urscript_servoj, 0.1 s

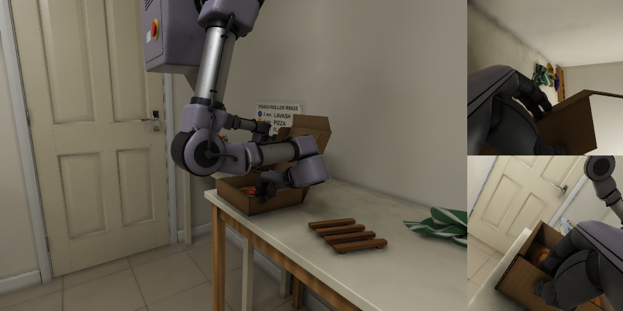R joints -22 4 113 64 -95 -86, 214 -98 52, -10 40 -91, -4 91 40, 0, tips 15 40 123, 21 53 125, 5 52 125, -11 52 122, -30 57 109. L joints 28 13 50 101 -98 21, 488 131 197, -51 -80 33, -68 60 42, 45, tips 15 -16 124, 23 -77 125, 5 -77 126, -13 -77 122, -34 -77 110. Torso joints 571. Base. Camera -250 -736 370, 48 85 -22, 87 -49 2
servoj([-0.3798, 0.0633, 1.9795, 1.1211, -1.6654, -1.5073]) # right
rq_move(255) # right
set_thumb([0.015, 0.040, 0.123]) # right
set_index([0.021, 0.053, 0.125]) # right
set_middle([0.005, 0.052, 0.125]) # right
set_ring([-0.011, 0.052, 0.122]) # right
set_little([-0.030, 0.057, 0.109]) # right
servoj([0.4943, 0.2252, 0.8767, 1.7561, -1.7140, 0.3739]) # left
rq_move(134) # left
set_thumb([0.015, -0.016, 0.124]) # left
set_index([0.023, -0.077, 0.125]) # left
set_middle([0.005, -0.077, 0.126]) # left
set_ring([-0.013, -0.077, 0.122]) # left
set_little([-0.034, -0.077, 0.110]) # left
set_torso([0.571])
set_base([0.000, 0.000, 0.0000])

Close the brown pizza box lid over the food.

servoj([-0.3752, 0.0667, 1.9778, 1.1274, -1.6618, -1.5020]) # right
set_thumb([0.021, 0.078, 0.100]) # right
set_index([0.019, 0.032, 0.114]) # right
set_middle([0.005, 0.040, 0.118]) # right
set_ring([-0.010, 0.044, 0.119]) # right
set_little([-0.030, 0.054, 0.108]) # right
servoj([0.4356, 0.2297, 0.9897, 1.7779, -1.6968, 0.3492]) # left
rq_move(136) # left
set_index([0.023, -0.076, 0.125]) # left
set_middle([0.005, -0.077, 0.125]) # left
set_ring([-0.014, -0.078, 0.122]) # left
set_little([-0.034, -0.077, 0.109]) # left
